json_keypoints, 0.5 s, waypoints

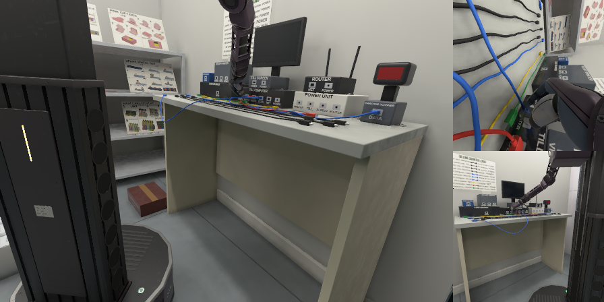R 446 -481 887, 42 -49 -76, 76 65 0, 0, tips 13 31 103, 14 48 104, 5 37 61, -8 34 54, -18 33 49. Base. Camera -588 -476 939, 95 4 -31, 7 -100 6
{"arm": {"points": [395.6, -422.5, 978.7, 438.5, -487.8, 887.1, 453.7, -474.8, 887.1], "thumb": [13.3, 30.7, 102.8], "index": [13.8, 48.3, 103.6], "middle": [5.3, 36.6, 61.3], "ring": [-8.2, 34.0, 54.5], "little": [-17.6, 32.7, 49.4]}, "base": [0.0, 0.0, 0.000]}

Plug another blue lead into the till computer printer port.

{"arm": {"points": [401.6, -428.9, 980.9, 444.5, -494.3, 889.3, 459.7, -481.3, 889.4], "thumb": [19.2, 66.1, 81.3], "index": [21.6, 14.6, 81.8], "middle": [4.8, 36.5, 59.9], "ring": [-8.7, 33.6, 53.1], "little": [-17.8, 33.0, 47.8]}}
